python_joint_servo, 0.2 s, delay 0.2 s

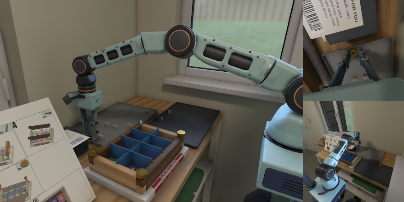R joints -5 68 14 43 -14 69 -77, 705 127 811, 0 1 -100, 100 5 0, 27. Torso joints 302. Base. Camera 128 668 1237, 45 -82 -35, -87 -49 2
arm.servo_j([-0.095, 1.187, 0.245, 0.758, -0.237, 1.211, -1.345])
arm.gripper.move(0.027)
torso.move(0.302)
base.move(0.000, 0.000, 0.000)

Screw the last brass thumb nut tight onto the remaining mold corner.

arm.servo_j([-0.085, 1.129, 0.251, 0.803, -0.236, 1.225, -1.360])
arm.gripper.move(0.021)
